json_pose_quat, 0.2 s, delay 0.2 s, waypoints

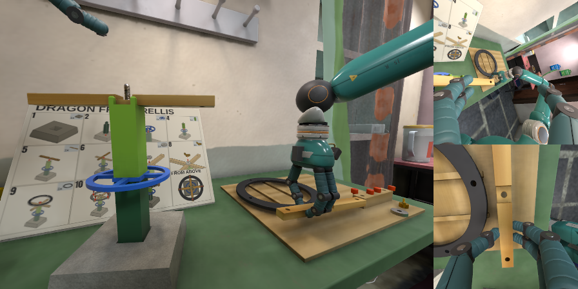R 310 -430 57, -1 5 -100, -94 33 2, 17, tips 0 -17 145, 12 17 146, -12 17 147. L 420 -104 413, -1 -91 -42, -50 -36 79, 110, tips 0 64 146, 12 -63 147, -12 -63 147. Base. Head -40 6. Camera 178 -59 229, 76 -64 -10, -64 -76 0
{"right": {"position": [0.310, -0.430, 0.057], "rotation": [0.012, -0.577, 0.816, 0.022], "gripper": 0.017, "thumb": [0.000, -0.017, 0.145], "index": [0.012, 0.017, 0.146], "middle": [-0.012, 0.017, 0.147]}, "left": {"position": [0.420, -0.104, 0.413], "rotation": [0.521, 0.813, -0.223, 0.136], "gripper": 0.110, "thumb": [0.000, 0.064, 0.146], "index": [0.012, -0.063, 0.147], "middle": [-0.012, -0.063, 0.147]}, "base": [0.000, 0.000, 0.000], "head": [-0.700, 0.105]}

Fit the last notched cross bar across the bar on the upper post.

{"right": {"position": [0.331, -0.412, 0.112], "rotation": [0.088, -0.533, 0.830, 0.136], "gripper": 0.002, "thumb": [0.000, 0.005, 0.136], "index": [0.012, 0.000, 0.139], "middle": [-0.012, -0.001, 0.140]}, "left": {"position": [0.420, -0.165, 0.385], "rotation": [0.523, 0.812, -0.218, 0.138], "gripper": 0.084, "thumb": [0.000, 0.054, 0.146], "index": [0.012, -0.046, 0.147], "middle": [-0.012, -0.046, 0.147]}, "head": [-0.692, 0.106]}
